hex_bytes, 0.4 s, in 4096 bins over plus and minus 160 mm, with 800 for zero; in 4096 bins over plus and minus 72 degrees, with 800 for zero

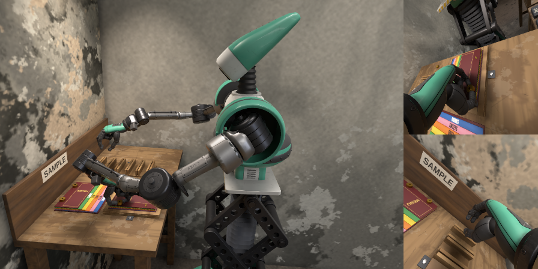R -414 502 1108, -33 94 -5, -93 -34 -13, 21, tips 15 29 125, 24 65 125, 6 65 125, -10 40 66, -21 39 60. L -275 611 835, 0 100 0, -87 0 -49, 7, tips 18 -31 107, 18 -61 108, 6 -45 63, -11 -43 56, -22 -41 51. Base. Camera 1500, 2 35 94, 100 -6 0

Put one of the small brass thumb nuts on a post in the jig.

800800800800800800C628008008008008008008008008008008008008008008007FE8007FB80180259BE237FB8948397F776583C800800800800800800800800800800800800
